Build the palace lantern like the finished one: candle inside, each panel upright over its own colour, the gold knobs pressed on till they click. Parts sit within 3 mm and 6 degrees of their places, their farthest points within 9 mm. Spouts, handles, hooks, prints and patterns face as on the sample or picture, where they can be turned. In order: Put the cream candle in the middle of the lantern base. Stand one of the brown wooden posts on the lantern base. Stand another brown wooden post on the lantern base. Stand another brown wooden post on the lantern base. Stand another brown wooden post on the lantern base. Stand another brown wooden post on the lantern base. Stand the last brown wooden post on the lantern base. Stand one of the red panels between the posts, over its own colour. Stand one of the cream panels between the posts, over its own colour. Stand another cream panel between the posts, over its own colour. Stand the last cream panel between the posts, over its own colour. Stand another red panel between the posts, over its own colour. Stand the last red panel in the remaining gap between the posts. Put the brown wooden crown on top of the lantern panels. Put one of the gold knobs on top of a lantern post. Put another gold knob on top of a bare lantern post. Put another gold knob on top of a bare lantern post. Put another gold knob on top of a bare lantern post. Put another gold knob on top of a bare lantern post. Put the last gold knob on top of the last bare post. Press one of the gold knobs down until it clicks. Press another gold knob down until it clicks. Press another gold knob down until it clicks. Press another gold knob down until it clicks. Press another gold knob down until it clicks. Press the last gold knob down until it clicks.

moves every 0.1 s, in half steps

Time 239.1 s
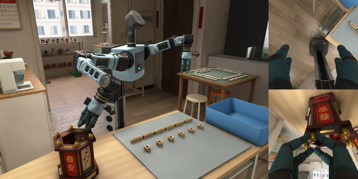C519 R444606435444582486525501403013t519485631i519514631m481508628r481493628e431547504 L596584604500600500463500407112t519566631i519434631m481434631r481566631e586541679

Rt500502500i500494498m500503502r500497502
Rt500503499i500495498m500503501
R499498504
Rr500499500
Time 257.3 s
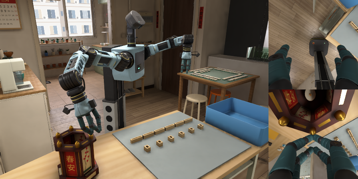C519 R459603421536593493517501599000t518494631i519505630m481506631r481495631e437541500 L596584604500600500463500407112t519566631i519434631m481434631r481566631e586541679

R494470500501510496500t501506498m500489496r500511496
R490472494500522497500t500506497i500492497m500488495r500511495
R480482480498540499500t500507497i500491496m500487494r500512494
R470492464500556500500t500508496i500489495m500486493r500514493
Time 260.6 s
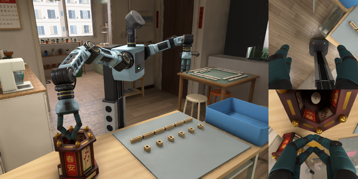C519 R439599404511593464595500530000t518495631i519506630m481506632r481494632e442536499 L596584605500600500463500407112t519566631i519434631m481434631r481566631e586541680

R415508504500564500500t500509496i500487494m500485492r500515492
R431514502500554500500i500486494m500484492r500516492
R456514502499534502500t500510495i500484492m500482491r500517491
R479512503t500505498i500493497m500491496r500509496
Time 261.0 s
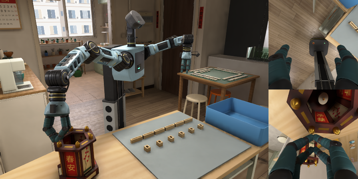C519 R428601404500593462600500501000t518495631i519506631m481505631r481495631e442536499 L596584604500600500463500407112t519566631i519434631m481434631r481566631e586541679

R493512505t500502499i500496498m500494497r500506497
R499514504500500500500i500497498m500495497r500505497e495514496
R499514502t500502499
R500514500
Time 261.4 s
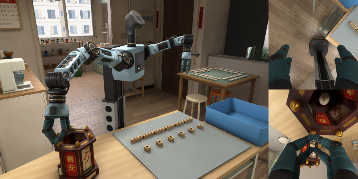C519 R427603404500593462600500500000t518495630i519506630m481506631r481494631e442537499 L596584604500600500463500407112t519566631i519434631m481434631r481566631e586541679

R500518500t500504498i500493497m500491496r500510496
R501522498m500490496
R501528496
R501530493r500510496
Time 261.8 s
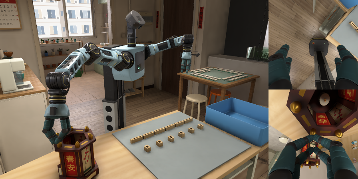C519 R427603404500592462600500500000t518495630i519506630m481506631r481494631e442538498 L596584605500600500463500407112t519566631i519434631m481434631r481566631e586541679

R501530493m500491496r500509496
R501530493t501506499i500492498m500489496r500511496
hold
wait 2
R501512496t501504498i500492497m500490495r500510495
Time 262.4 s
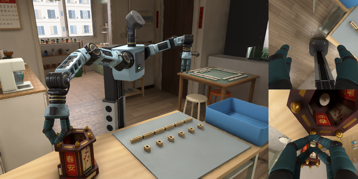C519 R427603404499593462600500500000t518495630i519506630m481506632r481494632e442539497 L596584606500600500463500407112t519566631i519434631m481434631r481566631e586541679

R501492498t501496500i500501500m500499498r500501498
R500474500t501480502i500518502m500517500r500482500
R499454507t501470501i500530501m500529499r500470499
R504442532t500472500i500529500m500529499r500471499
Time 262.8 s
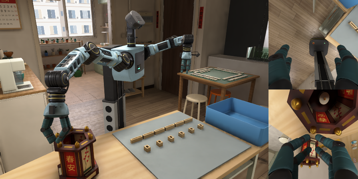C519 R427601404500593463600500500022t519479632i519518632m481517632r481483632e442536499 L596584603500600501463500407112t519566631i519434631m481434631r481566631e586541679

R515440557i500519499m500520499r500480499
R524438577
R529434587t500498500
R531432594
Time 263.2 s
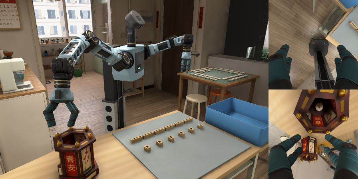C519 R431590415499592462600501500057t519463631i519536631m481536631r481464631e439521510 L596584604500600500463500407112t519566631i519434631m481434631r481566631e586541679

R535434598503498497500e456458596
R531442587e403538591
R522448571e381598570
R505460546500502500500e411600537
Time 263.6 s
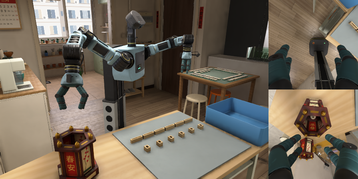C519 R437579430501593463600500501058t519463631i519537631m481537631r481463631e427522527 L596584604500600500463500407112t519566631i519434631m481434631r481566631e586541679

Re457560514
hold
hold
hold
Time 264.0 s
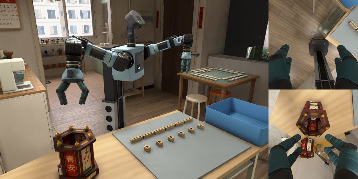C519 R437577433500593463600500500058t519463631i519537631m481537631r481463631e421529528 L596584604500600500463500407112t519566631i519434631m481434631r481566631e586541679

hold
hold
hold
hold
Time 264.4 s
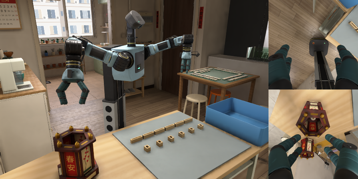C519 R437576433500593463600500500058t519463631i519537631m481537631r481463631e421529528 L596584604500600500463500407112t519566631i519434631m481434631r481566631e586541679

R500498503
hold
hold
hold
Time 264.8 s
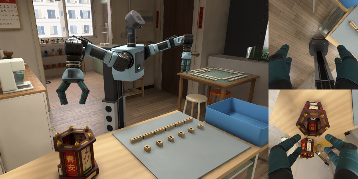C519 R437576433500593463600500500058t519463631i519537631m481537631r481463631e421529528 L596584604500600500463500407112t519566631i519434631m481434631r481566631e586541679

hold
hold
hold
hold
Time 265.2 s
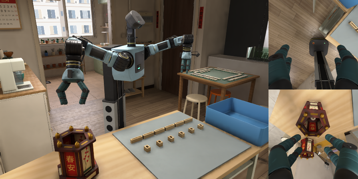C519 R437576433500593463600500500058t519463631i519537631m481537631r481463631e421529528 L596584604500600500463500407112t519566631i519434631m481434631r481566631e586541679

done
